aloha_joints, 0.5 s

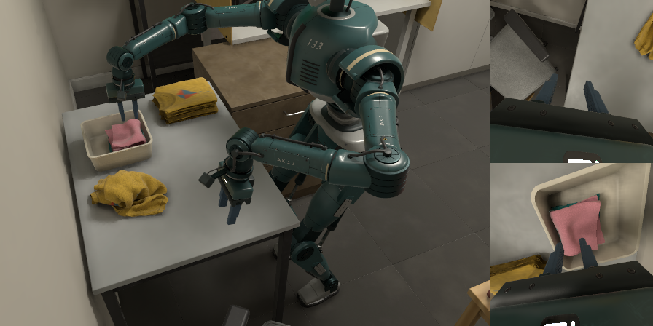R joints 83 32 -88 61 84 -84 -59, 603 -253 124, 5 -1 -100, 100 -4 5, 31. L joints 92 64 -97 112 80 -77 49, 462 287 160, 21 -1 -98, -1 -100 1, 51. Torso joints 391. Base. Camera 694 967 988, -28 -68 -68, -92 38 0
[1.614, 1.112, -1.697, 1.956, 1.401, -1.337, 0.859, 0.46, 1.452, 0.563, -1.533, 1.062, 1.465, -1.461, -1.030, 0.28, 0.391, 0.000, 0.000, 0.000]

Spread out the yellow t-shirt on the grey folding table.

[1.589, 0.925, -1.681, 1.856, 1.378, -1.339, 0.908, 0.46, 1.453, 0.639, -1.524, 1.217, 1.454, -1.461, -0.953, 0.35, 0.391, 0.000, 0.000, 0.000]
